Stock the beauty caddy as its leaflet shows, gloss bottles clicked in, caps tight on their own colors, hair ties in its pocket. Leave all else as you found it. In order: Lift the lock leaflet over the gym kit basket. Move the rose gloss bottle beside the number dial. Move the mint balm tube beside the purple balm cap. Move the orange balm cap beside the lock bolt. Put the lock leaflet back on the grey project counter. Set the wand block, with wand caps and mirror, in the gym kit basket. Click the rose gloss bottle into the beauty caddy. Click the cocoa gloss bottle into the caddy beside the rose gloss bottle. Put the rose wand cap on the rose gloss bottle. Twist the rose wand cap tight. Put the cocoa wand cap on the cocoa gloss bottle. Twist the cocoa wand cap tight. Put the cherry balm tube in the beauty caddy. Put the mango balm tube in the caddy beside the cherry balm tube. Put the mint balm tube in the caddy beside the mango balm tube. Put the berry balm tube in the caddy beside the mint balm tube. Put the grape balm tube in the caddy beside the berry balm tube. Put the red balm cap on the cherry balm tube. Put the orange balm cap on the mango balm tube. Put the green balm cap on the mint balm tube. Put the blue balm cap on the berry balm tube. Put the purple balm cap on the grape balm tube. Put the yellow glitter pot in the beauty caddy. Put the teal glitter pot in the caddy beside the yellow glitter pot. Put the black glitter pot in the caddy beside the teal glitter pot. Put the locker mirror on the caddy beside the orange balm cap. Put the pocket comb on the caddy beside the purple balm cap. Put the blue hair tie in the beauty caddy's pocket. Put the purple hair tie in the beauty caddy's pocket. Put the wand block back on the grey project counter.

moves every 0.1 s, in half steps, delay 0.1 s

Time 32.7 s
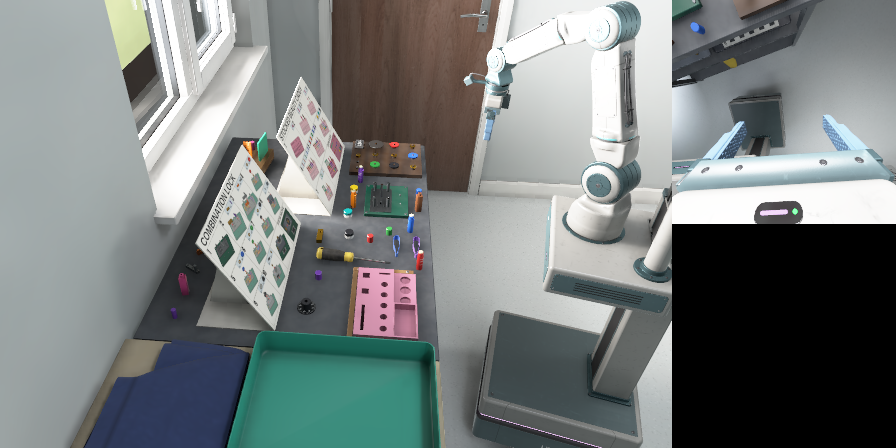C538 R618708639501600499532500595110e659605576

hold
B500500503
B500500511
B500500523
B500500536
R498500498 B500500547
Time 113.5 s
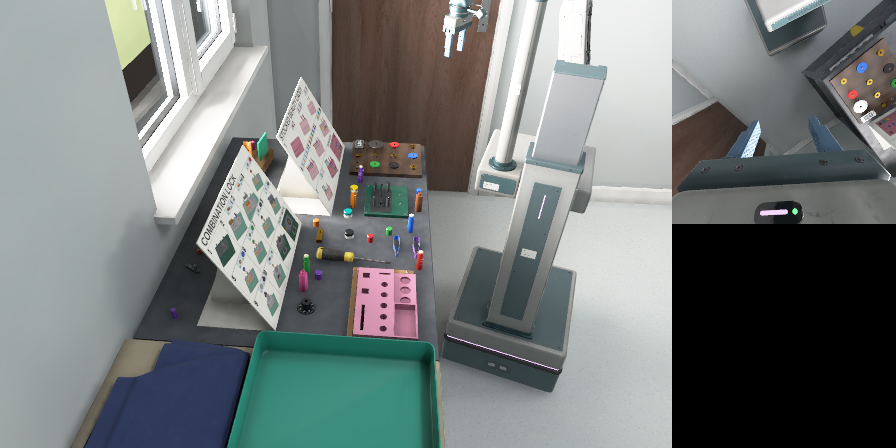C538 R601676722500600500433500425070e672603672

B506499510
B511499517
R502500502 B516499526
B520499534
R500500500 B523500543
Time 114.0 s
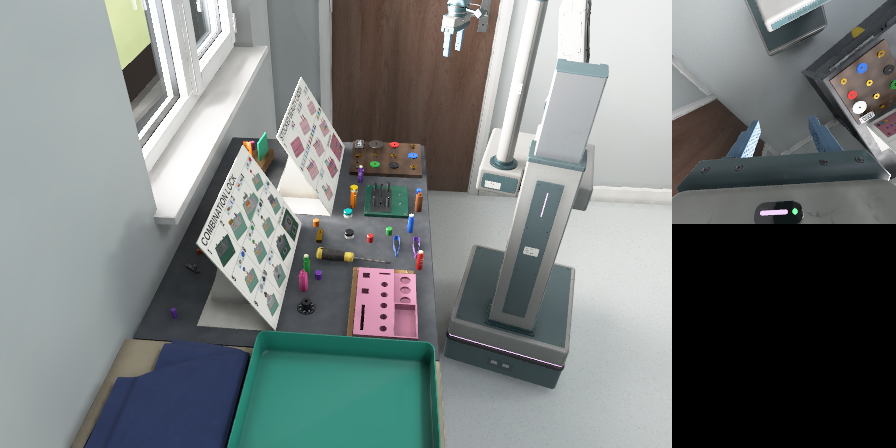C538 R599676723500600500436500423070e672603676

B526500552
B530501559
B534502564
B537503570
B540503573
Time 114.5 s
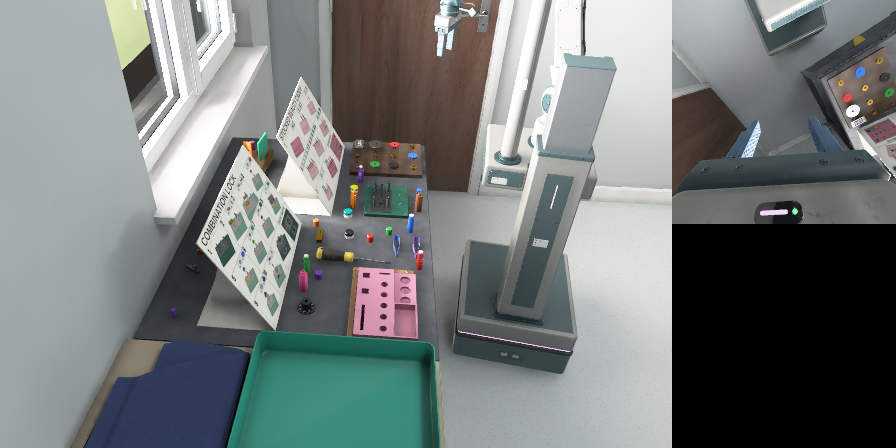C538 R591676724500600500450500413070e671603692

B542504576
R500500500 B545504579
B548505582
B550505584
B552506586
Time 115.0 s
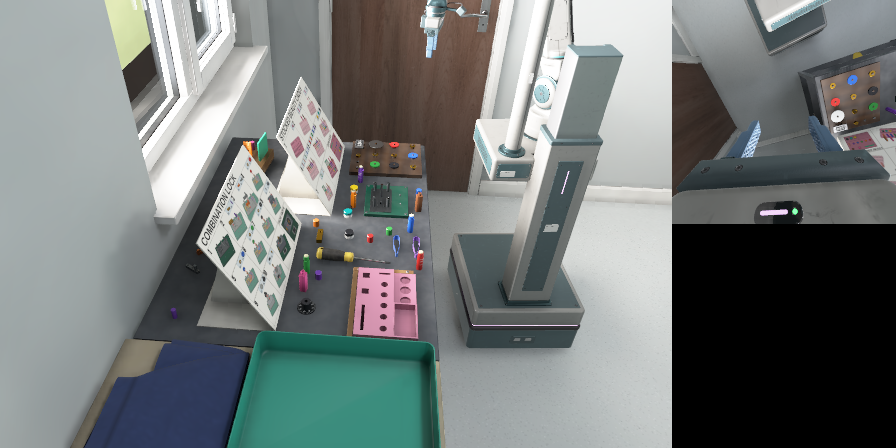C538 R578676721500600500475500403070e663603712

B553506586
B555506586
B556507586
B556507587
B556507585
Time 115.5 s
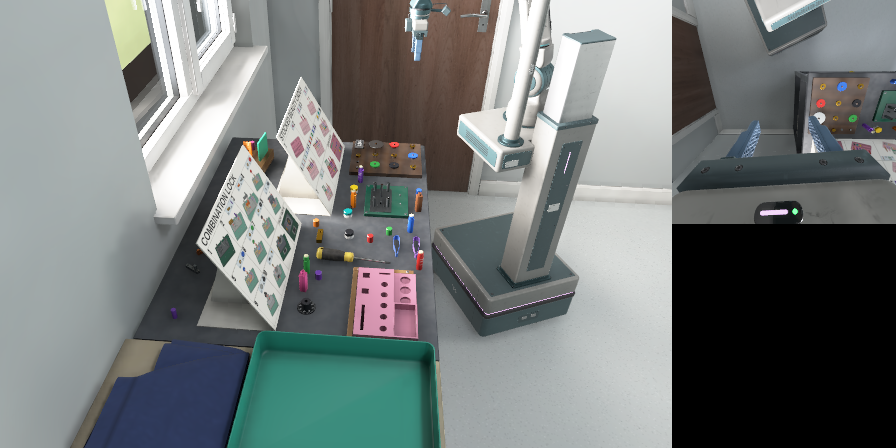C538 R566676715500600500503500400070e652603728

B557506582
B557506583
B557506584
B556506584
B554506581
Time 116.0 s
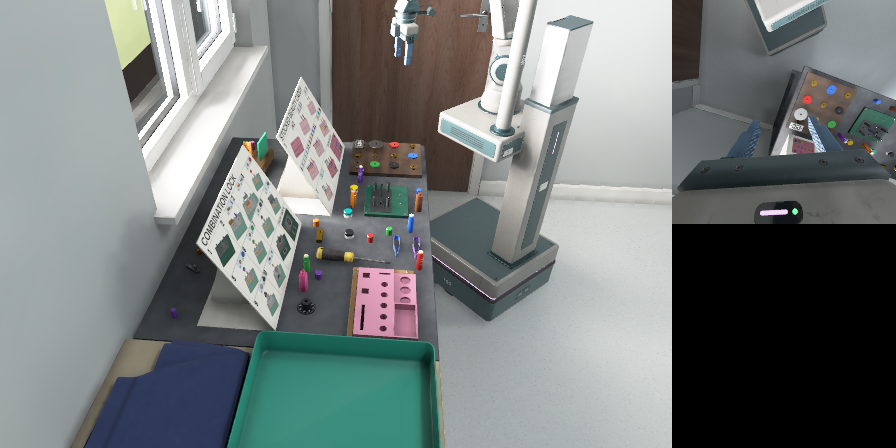C538 R553676703500600500538500408070e626603747

B553506579
B552506577
B550505573
B548505569
B546504565
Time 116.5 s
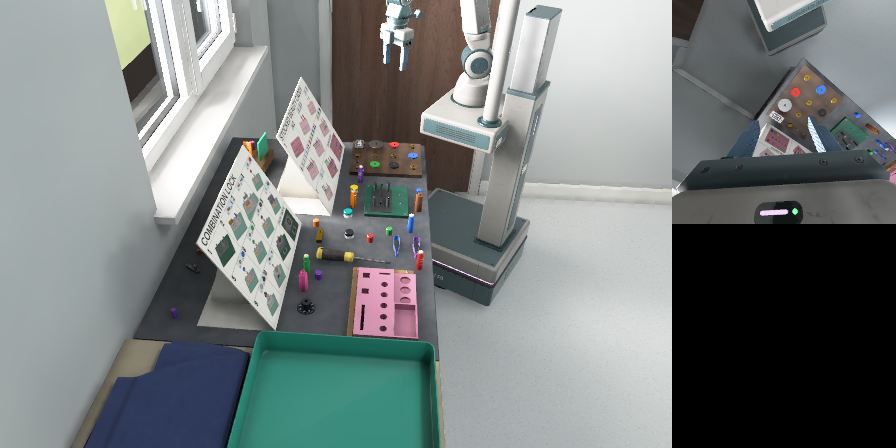C538 R546676691500600500562500422070e607603754

B544504561
B541503556
B538503552
B535503547
B531502541
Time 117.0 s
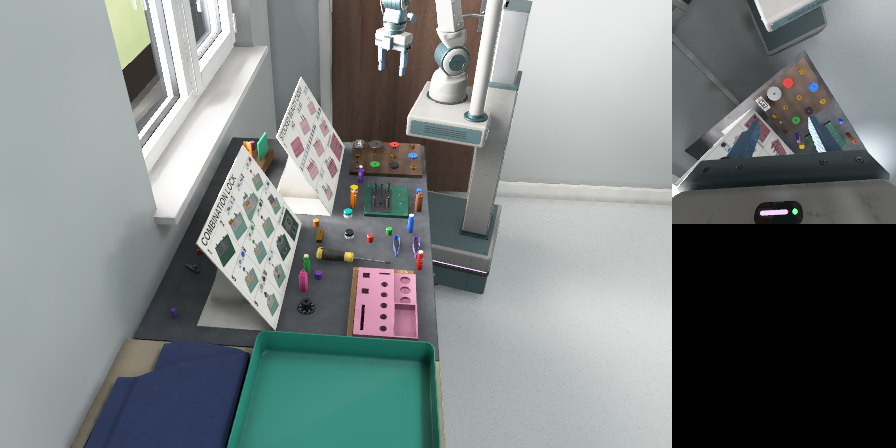C538 R543676678500600500581500442070e583603755

B528502535
B525501529
B522501525
R498500502 B518501519
B514501517
